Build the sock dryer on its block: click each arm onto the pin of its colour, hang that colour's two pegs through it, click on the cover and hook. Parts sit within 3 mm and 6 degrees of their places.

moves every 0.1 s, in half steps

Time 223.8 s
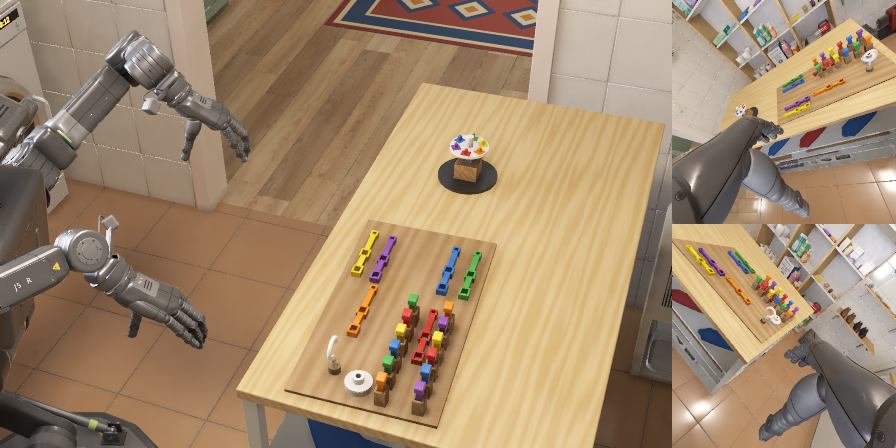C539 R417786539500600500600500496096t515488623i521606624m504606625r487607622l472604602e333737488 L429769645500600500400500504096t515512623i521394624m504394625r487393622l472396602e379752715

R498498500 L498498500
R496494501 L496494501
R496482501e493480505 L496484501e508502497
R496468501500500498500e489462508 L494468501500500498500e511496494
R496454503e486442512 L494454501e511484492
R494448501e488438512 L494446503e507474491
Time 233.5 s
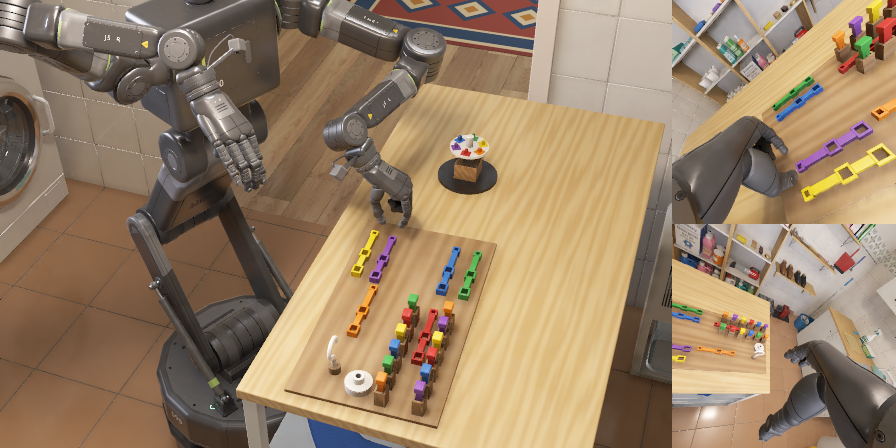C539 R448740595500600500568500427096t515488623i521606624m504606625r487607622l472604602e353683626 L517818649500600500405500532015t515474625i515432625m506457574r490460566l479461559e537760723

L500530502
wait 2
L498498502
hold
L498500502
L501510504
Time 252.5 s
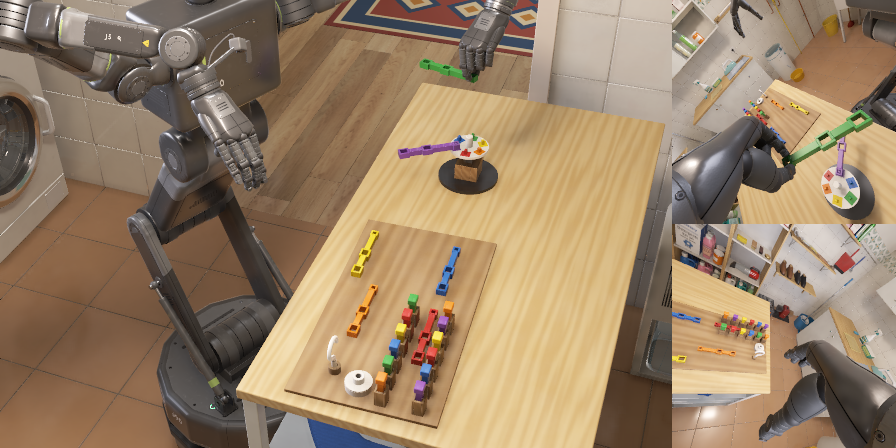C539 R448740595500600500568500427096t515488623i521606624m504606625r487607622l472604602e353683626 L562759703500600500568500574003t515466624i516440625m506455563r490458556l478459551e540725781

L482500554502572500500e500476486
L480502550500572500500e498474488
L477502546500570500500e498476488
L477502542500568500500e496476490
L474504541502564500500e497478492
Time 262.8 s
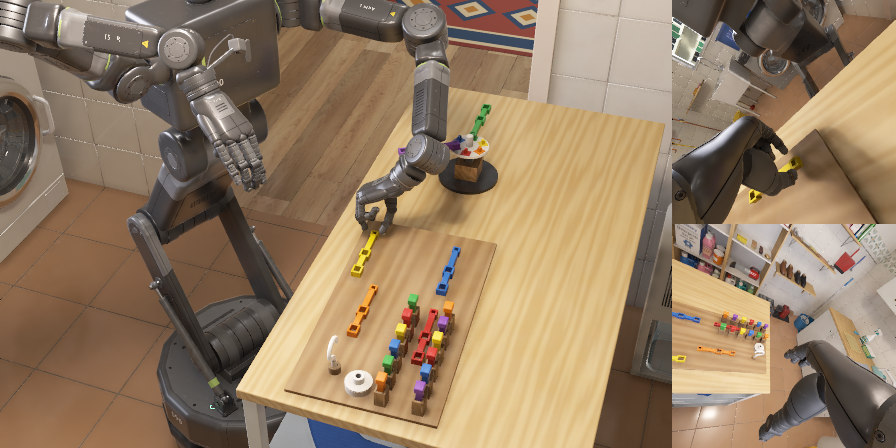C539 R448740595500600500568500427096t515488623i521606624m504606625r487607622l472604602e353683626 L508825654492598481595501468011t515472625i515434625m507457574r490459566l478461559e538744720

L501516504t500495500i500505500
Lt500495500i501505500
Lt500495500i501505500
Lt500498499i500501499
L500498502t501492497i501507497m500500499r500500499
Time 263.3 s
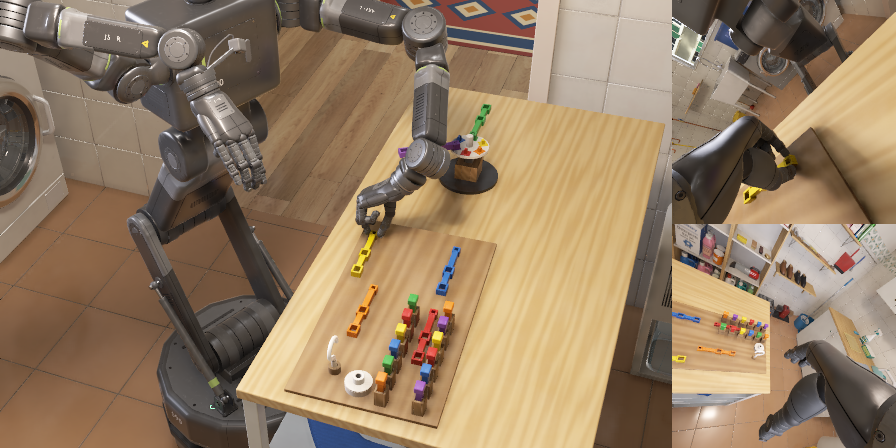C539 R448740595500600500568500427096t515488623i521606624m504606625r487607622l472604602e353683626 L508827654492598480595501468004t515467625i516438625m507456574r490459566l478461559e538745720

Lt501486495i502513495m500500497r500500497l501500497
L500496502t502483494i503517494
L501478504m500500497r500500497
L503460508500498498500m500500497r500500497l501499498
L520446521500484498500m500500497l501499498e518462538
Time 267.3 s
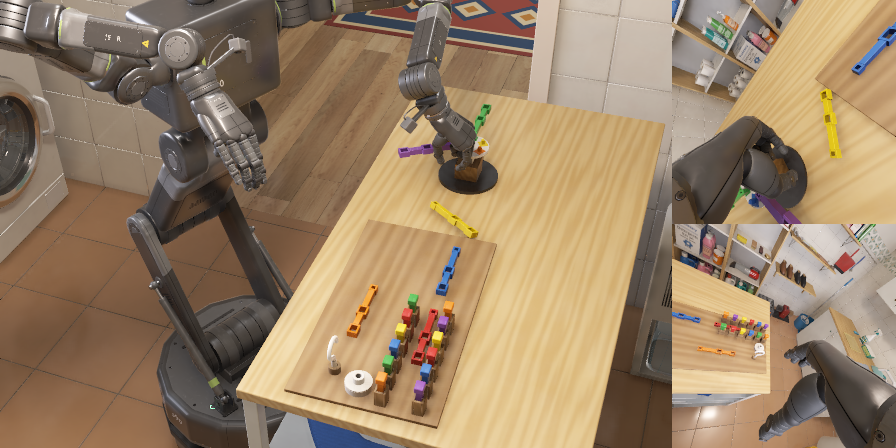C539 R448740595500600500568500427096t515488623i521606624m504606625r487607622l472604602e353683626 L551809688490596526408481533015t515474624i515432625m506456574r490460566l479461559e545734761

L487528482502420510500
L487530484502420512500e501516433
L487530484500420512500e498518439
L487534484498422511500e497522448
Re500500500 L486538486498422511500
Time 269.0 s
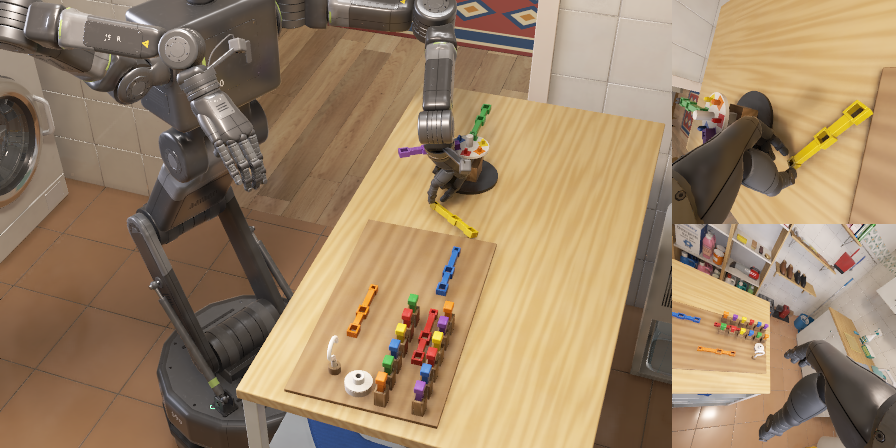C539 R448740595500600500568500427096t515488623i521606624m504606625r487607622l472604602e353683626 L545827681462593498423468446010t515471624i515436625m506456574r490460566l479461559e544746742

L496508499i500504500
Lt500497500i500504500
Lt500497500i501504500
Lt500501500i500501500
Lt500494498i501507497m500500499r500500499l500500499
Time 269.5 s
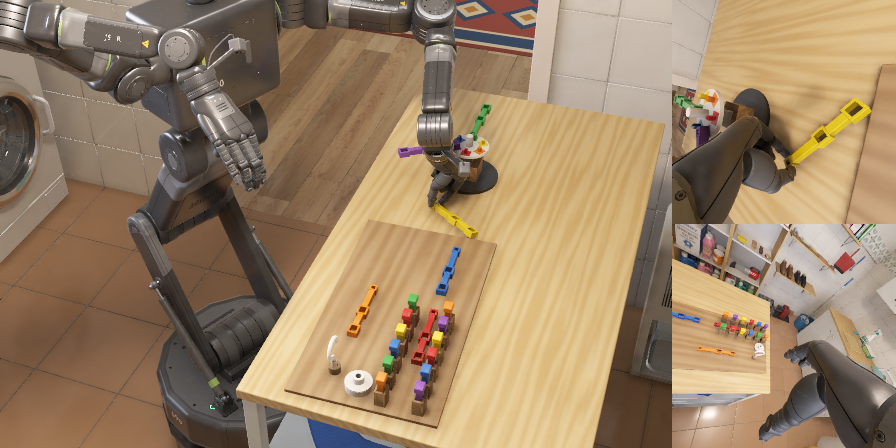C539 R448740595500600500568500427096t515488623i521606624m504606625r487607622l472604602e353683626 L544828680462593497423467445005t515468624i516440626m506456574r490460566l479461559e544747741

Lt501487496i502513495m500500497r500500497l500500497
L498490502t502483494i503516494l501500497
L498472502m500500497r500500497
L503448508502494500500m500500497r500500497l501499497
L513428516503484495500t501485495m500500497
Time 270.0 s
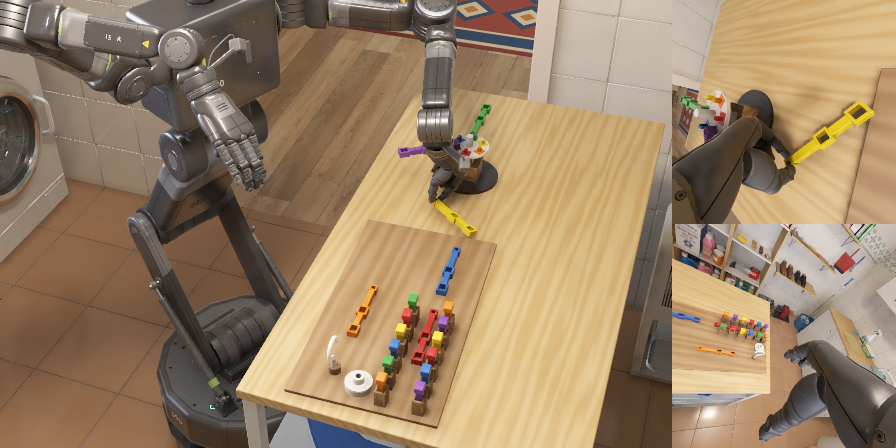C539 R448740595500600500568500427096t515488623i521606624m504606625r487607622l472604602e353683626 L544826680462593497423467445003t515466624i516441625m506456571r490460563l479461556e544745742

L526418532509466490500m500500497r500500497l500500498
L540416548514448488500m500500497r500500497l500500498
L549422561520432487500e503464516
Re500498500 L555430564522426486500t502485495m500500497r500499497l500499498e499452508
L555438566524424488500e496440501
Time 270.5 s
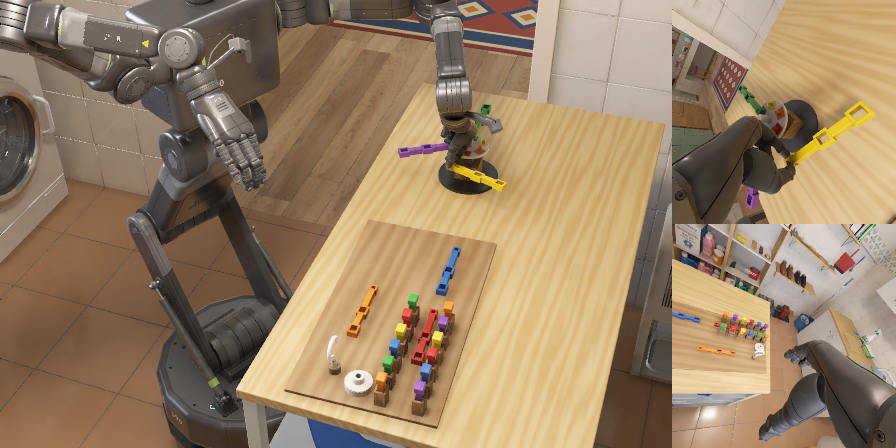C539 R448740595500600500568500427096t515488623i521606624m504606625r487607622l472604602e353683626 L554806691473596494452482414003t515467624i516442625m506456566r490460558l479460552e545736747

L557442566527424492500m500500497l500499499e494442489
L559446565526426496500e494456489
L559450565524434498500m500499498r499499499l500499499e497478492
L557466562520444501500e497488492
L548490555516460501500e499502492
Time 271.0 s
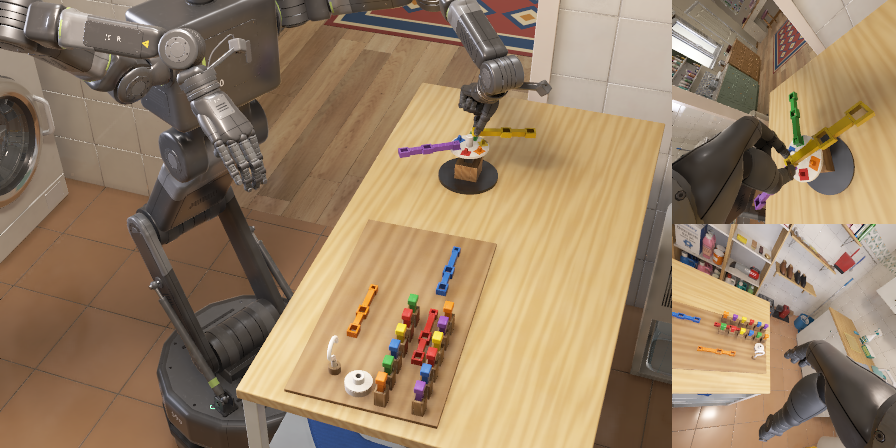C539 R448740595500600500568500427096t515488623i521606624m504606625r487607622l472604602e353683626 L567795705479598500501500400003t515467624i517442625m506455563r490459556l478459551e544727746

L535510539510474500500r500498499e500506488
L518526523
L506524509
hold
L498502500
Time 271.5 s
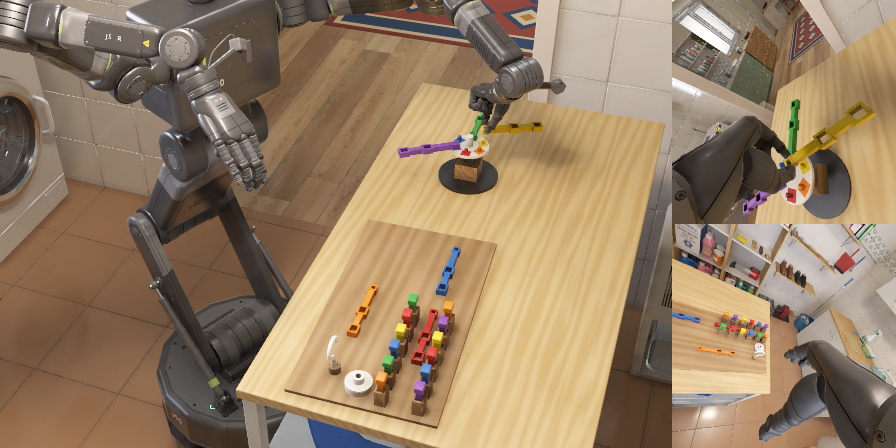C539 R448740595500600500568500427096t515488623i521606624m504606625r487607622l472604602e353683626 L574799712478598502517506402003t515467624i517442625m506455562r490457556l478458551e544729744

hold
hold
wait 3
L496498501
Lt503485495i502514495
hold
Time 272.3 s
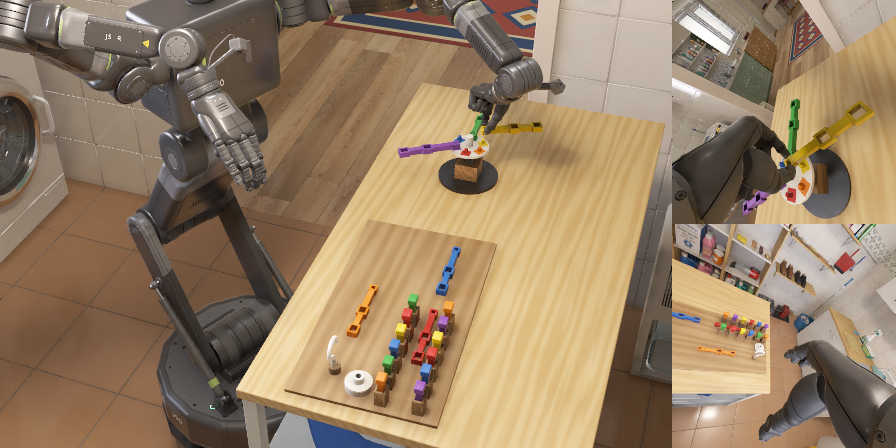C539 R448740595500600500568500427096t515488623i521606624m504606625r487607622l472604602e353683626 L573799711478598502517506402003t516467624i517442625m506455562r490457556l478458551e544729744

hold
L496498503491498493500
L493502505482496487500
L491506508477494485500
L489510510482496487500
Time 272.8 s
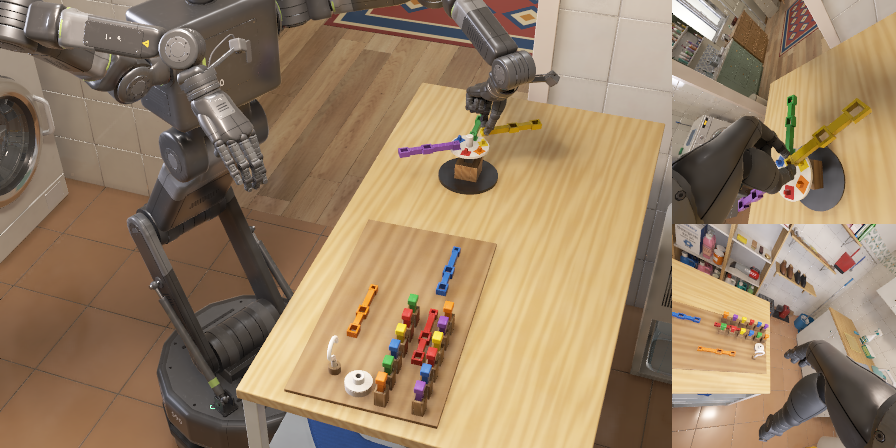C539 R448740595500600500568500427096t515488623i521606624m504606625r487607622l472604602e353683626 L573800712485599491519494402003t516467624i517442625m506455562r490457556l478458551e545728752

L493514505489498492500
L496516501495498497500
L500518498
L500516498
L498514500
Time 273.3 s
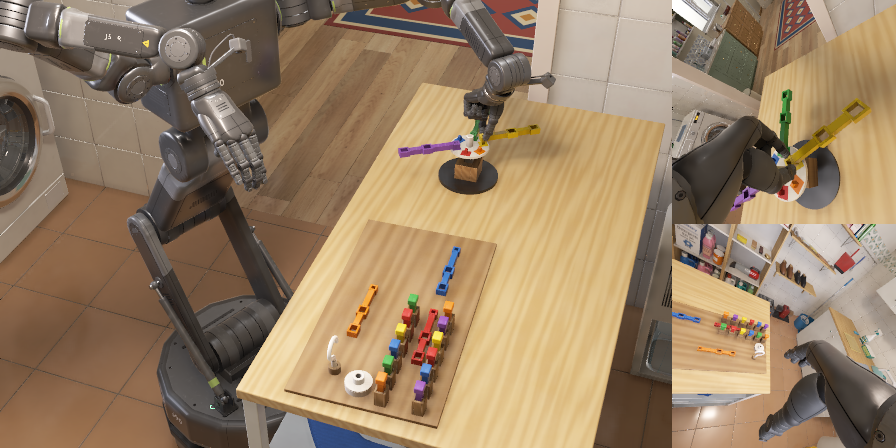C539 R448740595500600500568500427096t515488623i521606624m504606625r487607622l472604602e353683626 L572804712488599488520491402003t516467624i517442625m506455562r490457556l478458551e545729755

L498512502
L500512502499500504500
L505516503499500506500t500487496i501512496
L505520503499500508500
L505524503499502508500
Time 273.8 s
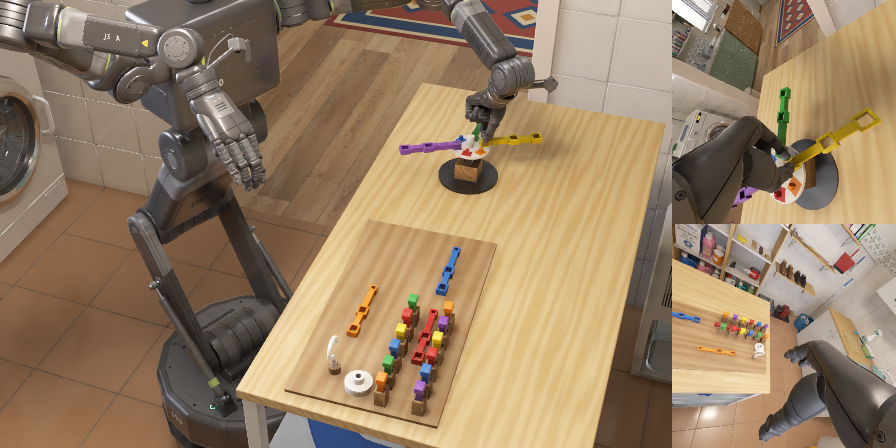C539 R447740595500600500568500427096t515488623i521606624m504606625r487607622l472604602e353683626 L573806712484598487521490403000t515463623i516444625m506455562r490457556l478458551e545731754

Lt502487496i502514494
hold
hold
L498506502502492502500
L499494504502484502500
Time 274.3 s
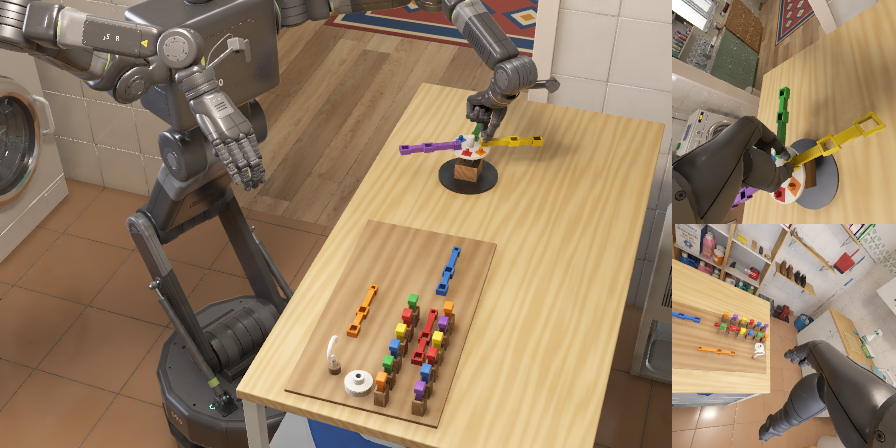C539 R447740595500600500568500427096t515488623i521606624m504606625r487607622l472604602e353683626 L573806712483598486523490403000t514462623i516445624m506455562r490457556l478458551e545732753

L501490504
L500490502
L498492500
hold
L498498500
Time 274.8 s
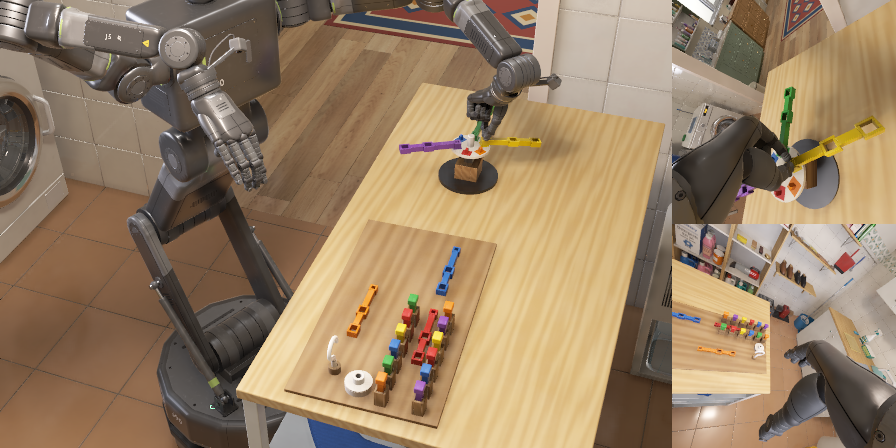C539 R448740595500600500568500427096t515488623i521606624m504606625r487607622l472604602e353683626 L574805712483598486527491404000t515462623i517447624m506455562r490457556l478458551e545732754

L498506500
L498510500
L498512500
L500516500
L500518500
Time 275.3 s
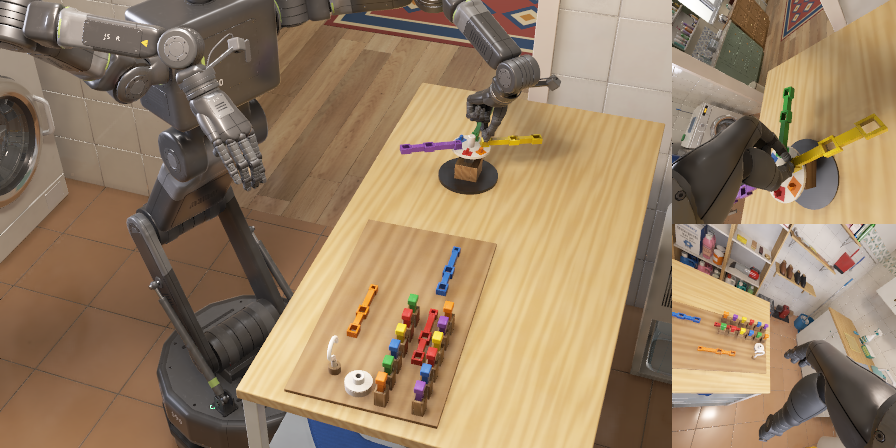C539 R447739595500600500568500427096t515488623i521606624m504606625r487607622l472604602e353683626 L574806713483598486527491404000t515462623i517448623m506455562r490457556l478458551e545732753

L500518500
hold
hold
L498506502500492500500
L498496502500488500500e499492504
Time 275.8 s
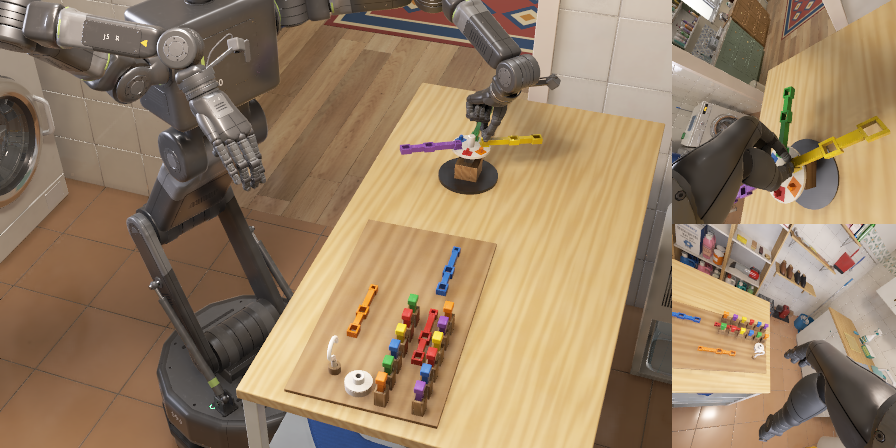C539 R447740595500600500568500427096t515488623i521606624m504606625r487607622l472604602e353683626 L573806713484598485530491405000t514463623i517448623m506455562r490457556l478458551e545732754

L498490502500488502500
L498488500
L496490501500498500500
hold
L496500503
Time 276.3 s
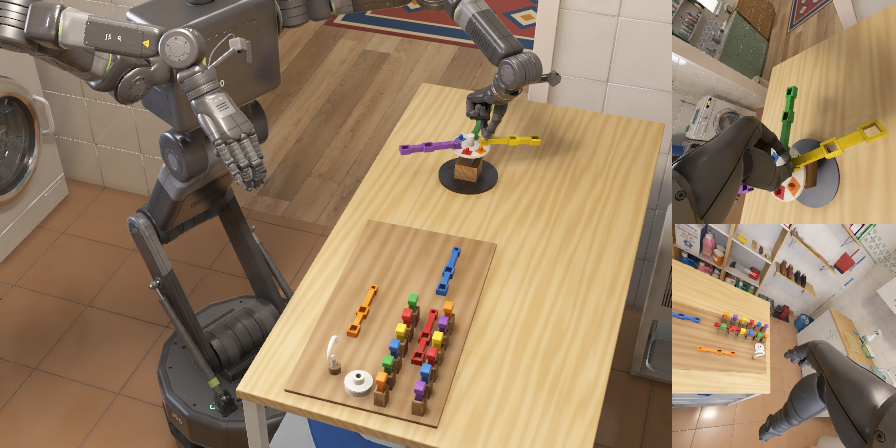C539 R448739595500600500568500427096t515488623i521606624m504606625r487607622l472604602e353683626 L573805713484598485533491406000t514462623i517448623m506455562r490457556l478458551e545731754

L498506502
L498510502
L500510500
L498512500
L498514500
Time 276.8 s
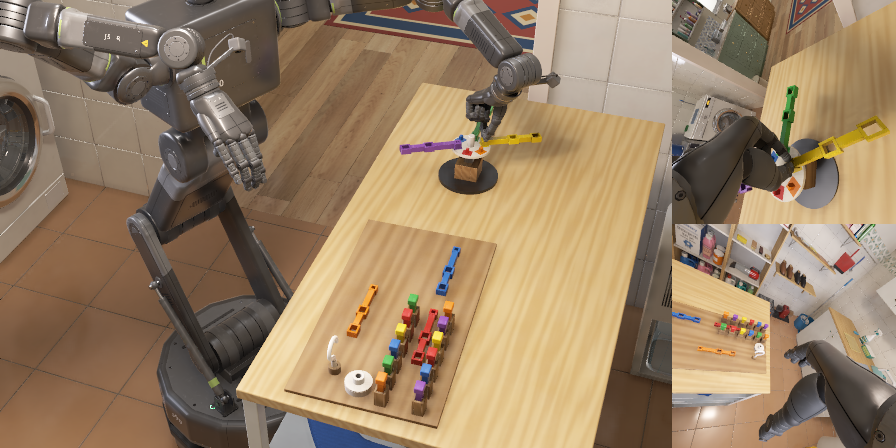C539 R448739595500600500568500427096t515488623i521606624m504606625r487607622l472604602e353683626 L573806713484598485533491406000t514462623i517448623m506455562r490457556l478458551e545732754

L498514500
hold
hold
L500518500t504478491i504519491m500500501r500500501l500500501
L500520500t504472487i505525487
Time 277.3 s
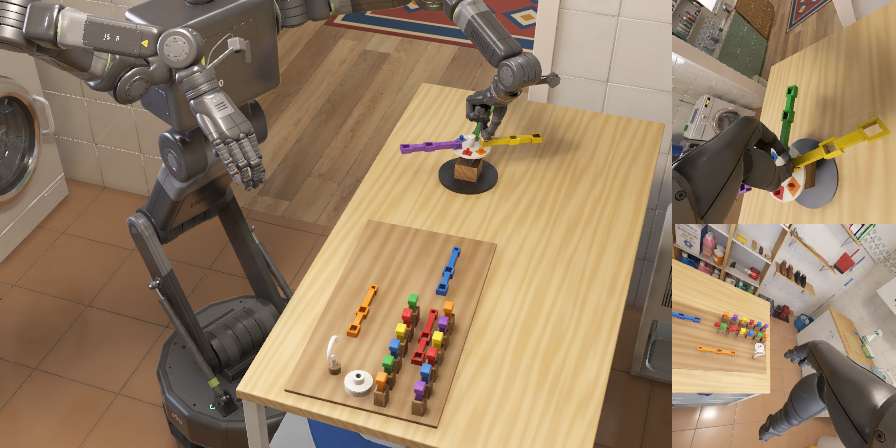C539 R447740595500600500568500427096t515488623i521606624m504606625r487607622l472604602e353683626 L573806713485598484533490406000t514463623i517448623m506455562r490457556l478458551e545732754

Lt504471486i505525486
Lt505471486r500500499
hold
hold
hold
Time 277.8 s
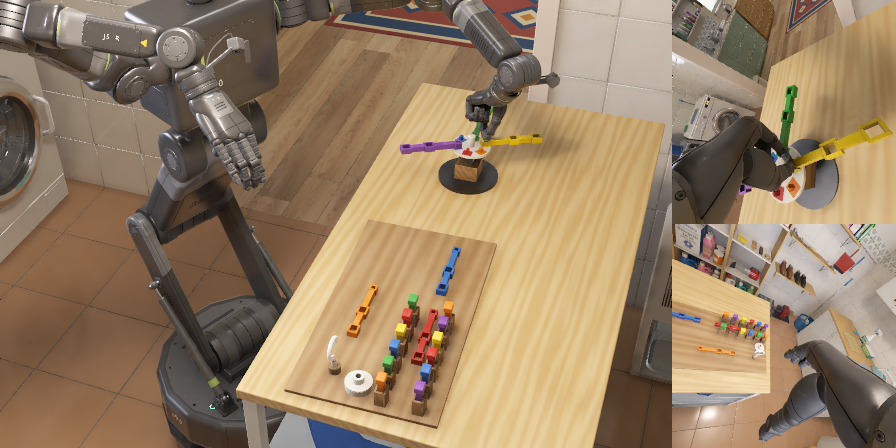C539 R447739595500600500568500427096t515488623i521606624m504606625r487607622l472604602e353683626 L573806713485598484533490406000t515463624i517449623m506455563r490457556l478458551e545732754

L500508500t504474487i504521488r500500501
L498496500500500500500t502488495i501507496m500501504r500501502l501502502
L500492500t501505500i499489501m500503506r500502505l501502506
L500486500t501512501i498483502m500501506r500502508l501502507
L498472500t501514502i498482503
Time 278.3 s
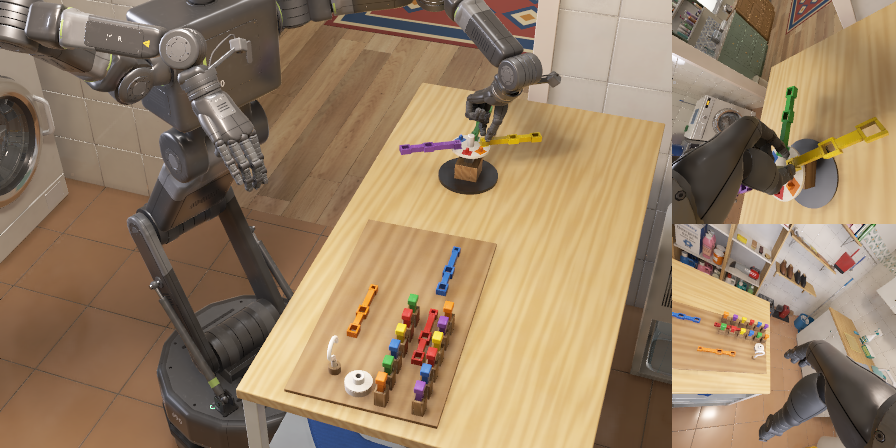C539 R448740595500600500568500427096t515488623i521606624m504606625r487607622l472604602e353683626 L574805713484598485533490406008t515469624i516437625m506457569r490459563l479461558e545731754

L493458497t500509501i499491501m500500502r500501505
L480452477500510498500m500500502r500500502l500500501
L466458453502522498500m500500502l500500501
L449478421502538498500m500500502e495476446
L437500401503548495500m500500502
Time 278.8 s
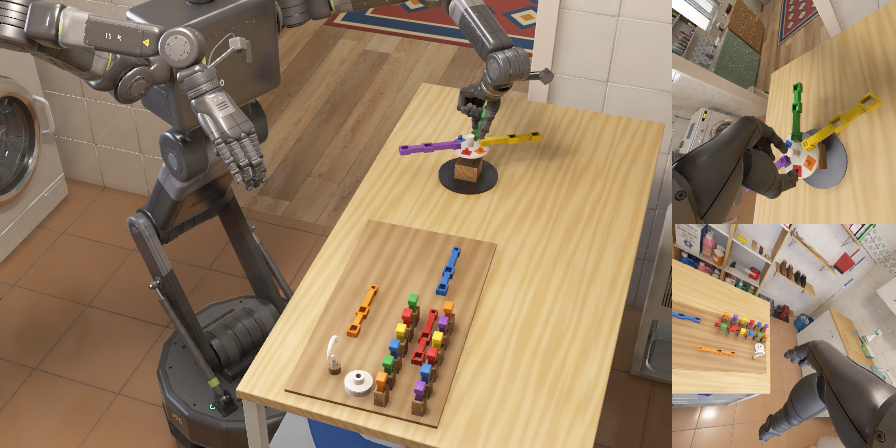C539 R448739595500600500568500427096t515488623i521606624m504606625r487607622l472604602e353683626 L568797705484598487521490403016t515475624i515431625m506457572r490459566l479461560e544727751

L429516386503560495500t500499500m500500502
L424522381503570493500
L421526379503576493500e474496393
L422524383501578492500
L422524385499580492500
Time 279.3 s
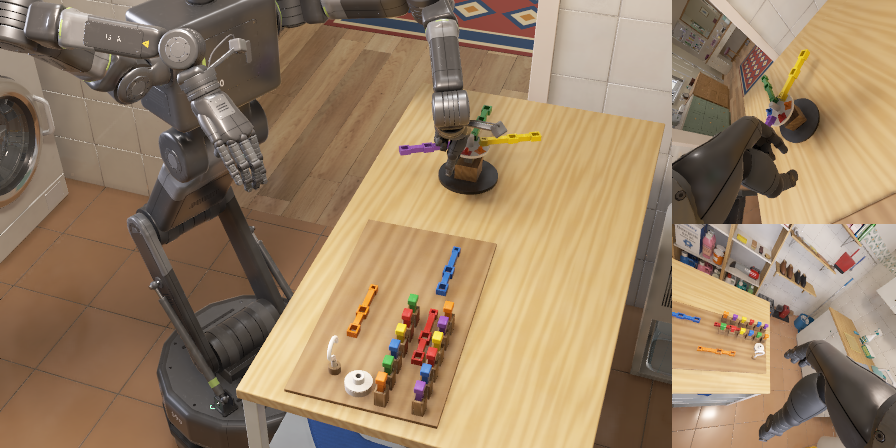C539 R448740595500600500568500427096t515488623i521606624m504606625r487607622l472604602e353683626 L549803676485599500460494409015t516474624i515431625m507457574r490459566l479461560e540726727

L423524389499580492500
L425524391499580492500
L428524392497580492500e451502415
L427524390495580493500
L428524392493578493500e454516433
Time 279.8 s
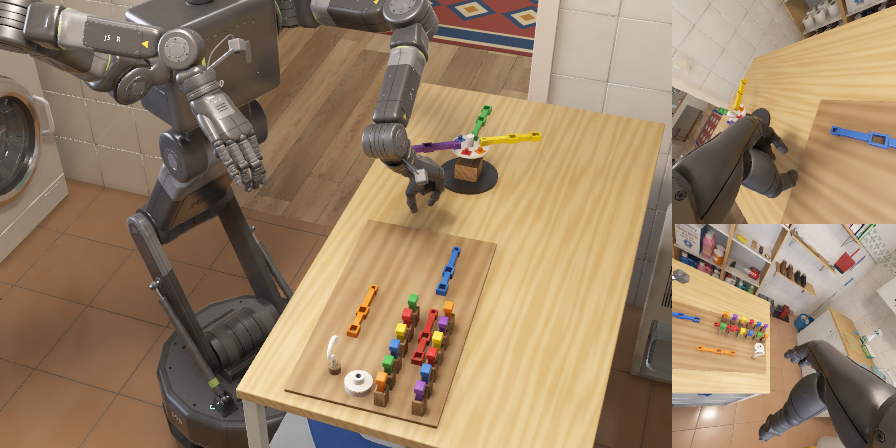C539 R448740595500600500568500427096t515488623i521606624m504606625r487607622l472604602e353683626 L534808652492600505415496447015t516474624i515431625m507457574r490459566l479461560e529727707

L427524390493578495500e460532444
L427524390493576495500
L429522390493572497500
L430522398491564497500
L438520407491554497500
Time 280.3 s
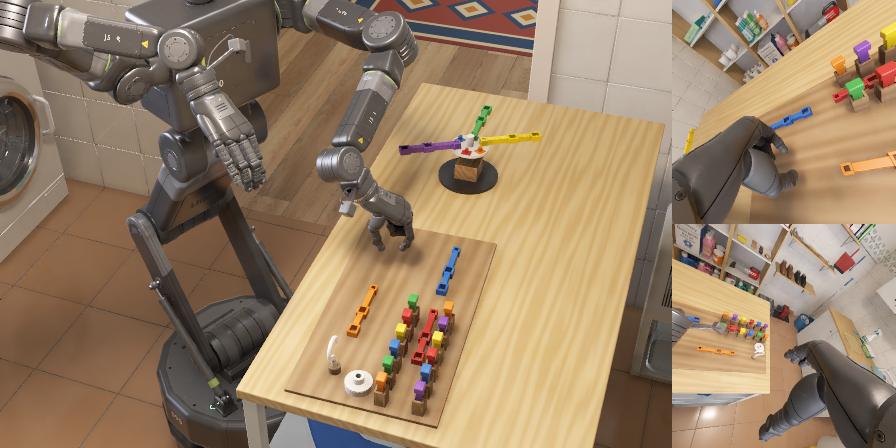C539 R448740595500600500568500427096t515488623i521606624m504606625r487607622l472604602e353683626 L516814626498600504400498504015t516474624i515431625m507457574r490459566l479461560e518734693

L446520420494546499500e464540467
L459520434496536499500e472546478
L470526450496526501500e479554485
L483528470496516501500e489556494
L492530487e494550499
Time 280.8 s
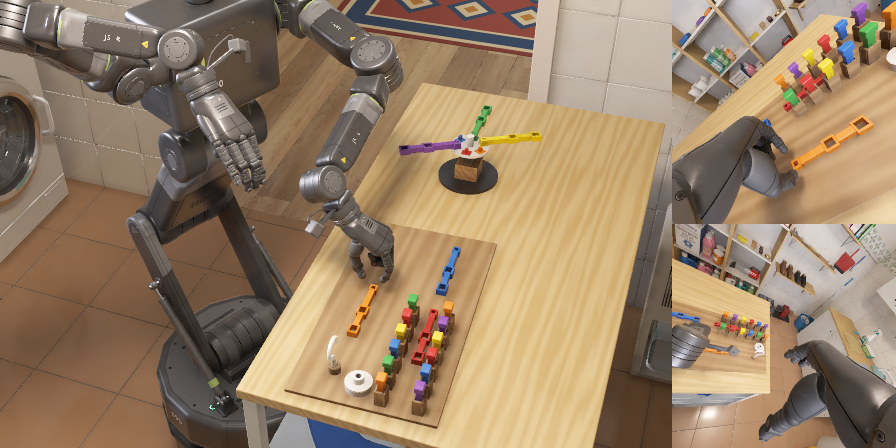C539 R448740595500600500568500427096t515488623i521606624m504606625r487607622l472604602e353683626 L506821610500600501406499533015t516474624i515431625m507457574r490459566l479461560e511745688

L500518498e498532502
hold
hold
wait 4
L503500504
hold
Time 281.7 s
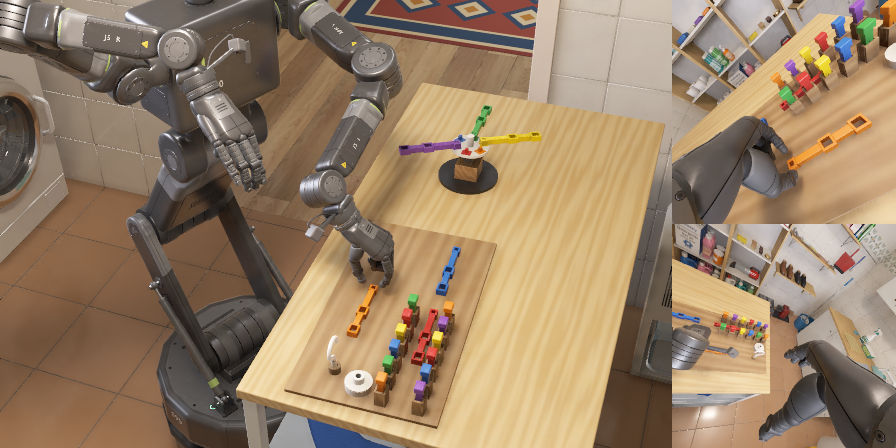C539 R448740595500600500568500427096t515488623i521606624m504606625r487607622l472604602e353683626 L506823610500600501406499533015t516474624i515431625m507457574r490459566l479461560e511749688

hold
L501498504
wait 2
L501508504t500496500i500503500
L501518504498502500500e501522504
L501522504t500496500i500503500e498528502
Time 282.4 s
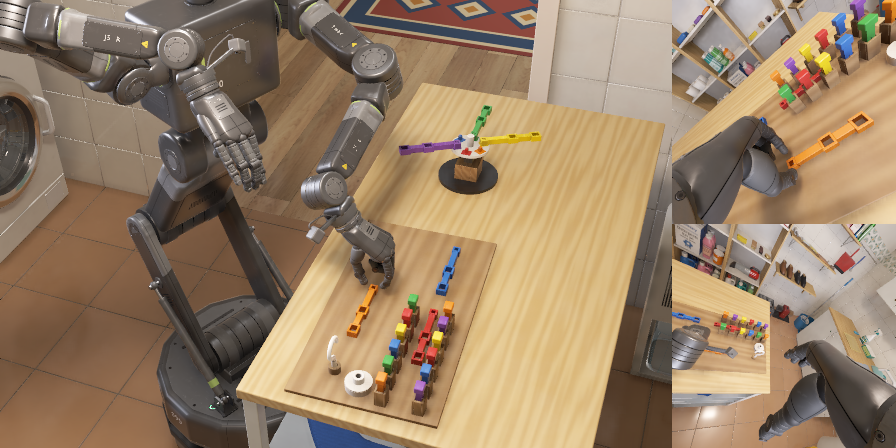C539 R448740595500600500568500427096t515488623i521606624m504606625r487607622l472604602e353683626 L507824610500600500406500533013t516472624i515433625m507457574r490459566l479461560e512750688

L501514504t500496500i500504500e501526506
Le498510500
Lt499497500i500504500
Lt499496500i500504500
Li500504500
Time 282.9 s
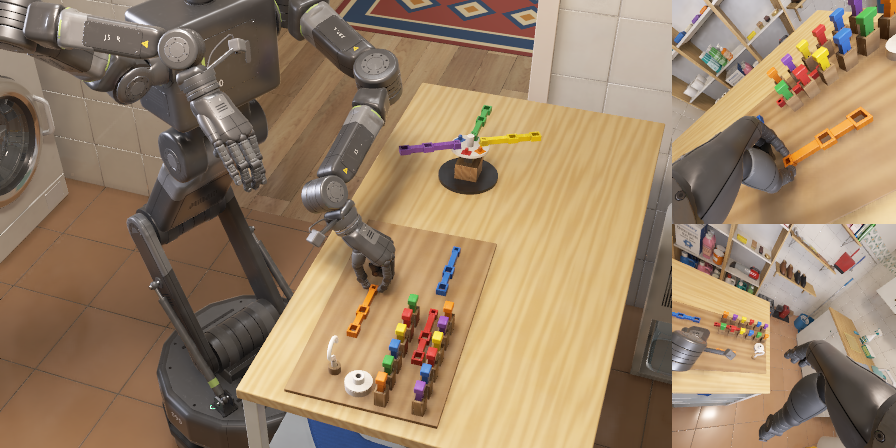C539 R448740595500600500568500427096t515488623i521606624m504606625r487607622l472604602e353683626 L507827610500600500406500534005t515467624i516438625m507457574r490459566l479461560e512753689

L500498502t500499500i500501500
L500496502t501494498i501507498m500500499r500500499l500500499
L501480504t501487495i502513495m500500497r500500497l501500497
L503462508t502483494i503516494e508472499
L516448524500494500500m500500497r500500497l501499497
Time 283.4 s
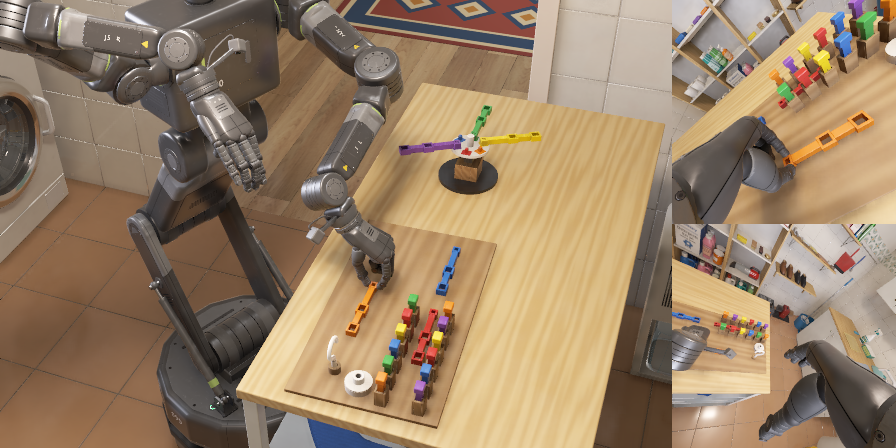C539 R448740595500600500568500427096t515488623i521606624m504606625r487607622l472604602e353683626 L507824611500600500406500534002t515466624i516440625m507457571r490459563l479461557e513751689

L530446546500488500500m500500497r500500497l501500497
L549452577500480500500m500500497l500500498
L562460595500474500500m500500497r500500497l500500498
L573466612500468500500e569472574
L578468617500464500500m500500497r500499497l500499498e566470580
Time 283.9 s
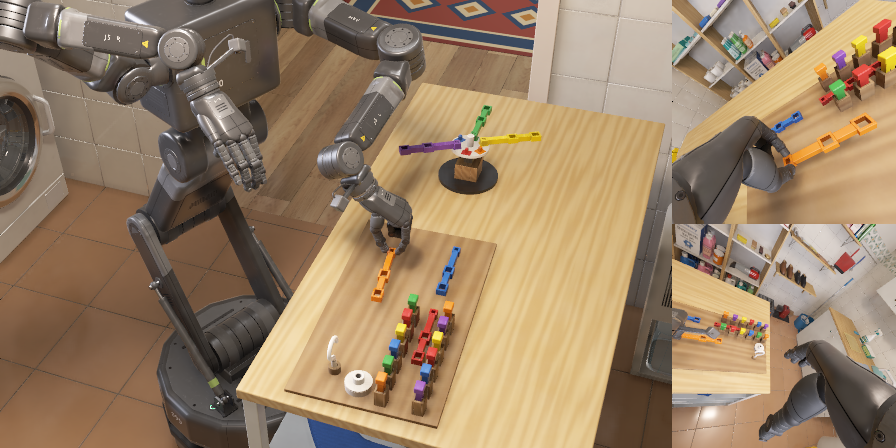C539 R448740595500600500568500427096t515488623i521606624m504606625r487607622l472604602e353683626 L518814627500600499402500518002t515465624i517440625m507457567r490460559l479460554e526744701

L581468620502462500500e560474583
L579468621502460500500m500500497l500499498e555480588
L579466621502458500500m500499498r499499498e550480593
L579466623500456500500e544478596
L581468622500456502500e539482599
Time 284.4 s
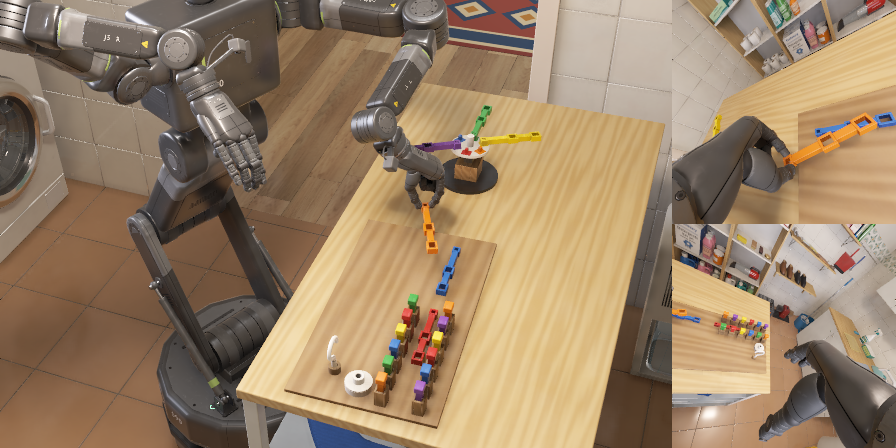C539 R448740595500600500568500427096t515488623i521606624m504606625r487607622l472604602e353683626 L537807655500600499401500486003t515465624i517440625m507456564r490458556l478459551e539738723

L581470622500456502500e531484600
L581468620502458500500
L578468619502460500500
L573468614502462500500
L569470608500466500500e505486594
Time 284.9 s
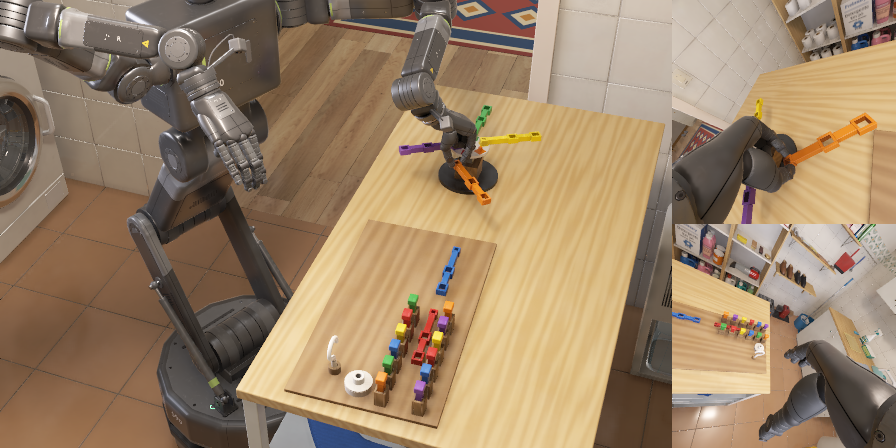C539 R448740595500600500568500427096t515488623i521606624m504606625r487607622l472604602e353683626 L556800682500600500411500454003t515465624i517440625m507456563r490458556l478459551e545735747

L563474597500472500500
L557478586500476500500
L546486571502482500500
L538496559502486498500
L525512539502492498500
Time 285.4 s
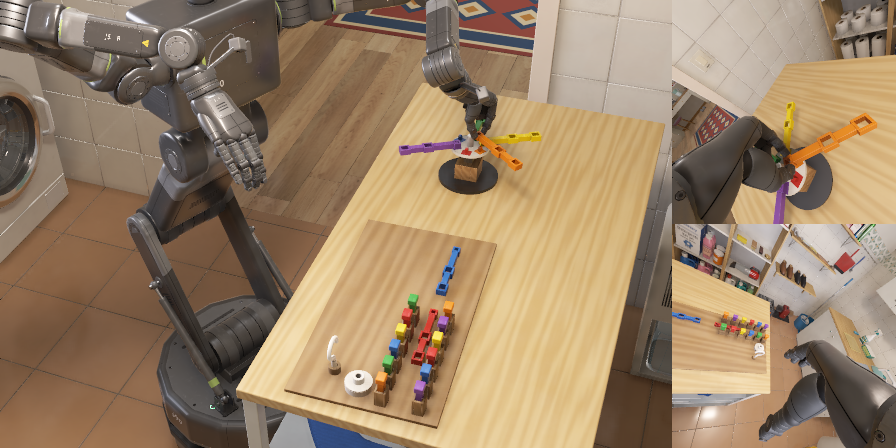C539 R448739595500600500568500427096t515488623i521606624m504606625r487607622l472604602e353683626 L569796702500600500421500438003t515465624i517440625m507456563r490458556l478459551e545734763

L511522520500496500500
L503518506500498500500t503484495m500499499r500499499l500499499
hold
hold
hold
